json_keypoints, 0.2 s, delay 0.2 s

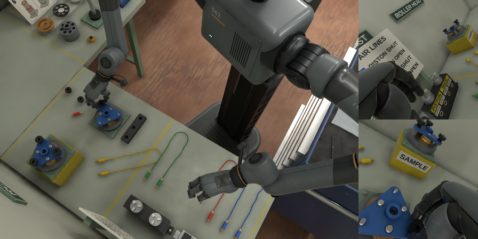R 517 -278 944, 0 1 -100, 100 -7 0, 19, tips 15 28 123, 25 63 124, 6 63 124, -14 42 57. L 448 261 1071, 37 -9 -93, -84 39 -37, 36, tips 17 -21 124, 26 -73 125, 6 -73 125, -13 -40 67. Camera 598 357 2023, -24 -32 -92, -78 62 -1
{"right": {"points": [516.2, -280.0, 1064.3, 497.2, -276.9, 944.3, 536.1, -279.6, 944.4], "thumb": [15.2, 27.8, 123.3], "index": [25.0, 63.0, 124.2], "middle": [5.6, 63.5, 124.2], "ring": [-13.5, 42.4, 56.5]}, "left": {"points": [404.0, 272.0, 1182.0, 424.6, 272.4, 1060.6, 471.4, 250.4, 1081.2], "thumb": [16.9, -21.0, 123.8], "index": [25.9, -73.3, 125.0], "middle": [5.6, -73.1, 124.9], "ring": [-13.1, -40.0, 66.5]}}

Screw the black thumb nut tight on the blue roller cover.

{"right": {"points": [516.9, -278.3, 1064.2, 510.4, -268.6, 944.1, 525.1, -287.8, 944.2], "thumb": [20.2, 47.6, 117.4], "index": [24.1, 55.8, 121.4], "middle": [5.6, 55.3, 121.0], "ring": [-13.5, 43.1, 56.6]}, "left": {"points": [404.5, 271.9, 1182.0, 425.3, 272.1, 1060.6, 471.7, 250.3, 1081.1], "thumb": [17.1, -21.1, 123.8], "index": [25.8, -72.8, 124.6], "middle": [5.6, -72.7, 124.4], "ring": [-13.2, -40.0, 66.7]}}
